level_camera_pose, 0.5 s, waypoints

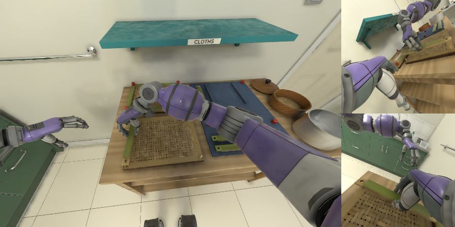R -175 437 256, -4 98 -21, -100 -4 -2, 21, tips 15 28 124, 24 64 126, 6 64 125, -10 43 55. L -404 427 239, 23 94 24, -65 34 -68, 92, tips 15 7 125, 21 -100 126, 4 -100 125, -12 -101 122. Base. Head -5 50. Camera 515, 0 77 64, 100 0 0
R456609314496598479400496498021t500500500i500500500m500500500r500500500 L399607310523594524435534432092t500500500i500500500m500500500r500500500 B500500500 E500500

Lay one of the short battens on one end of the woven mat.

R450611313497598479401495490006t502516496i499490497m500494497r500499501 L399607310524594525435534432092m500499500
